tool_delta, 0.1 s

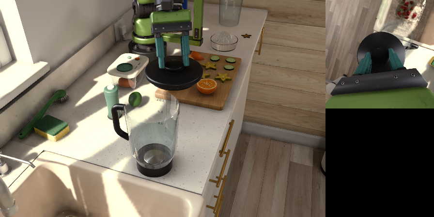R 18 404 728, 7 88 -46, -99 0 -14, 50. Camera 689, -1 60 80, 100 2 0

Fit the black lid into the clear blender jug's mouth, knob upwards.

R528534516497501505490
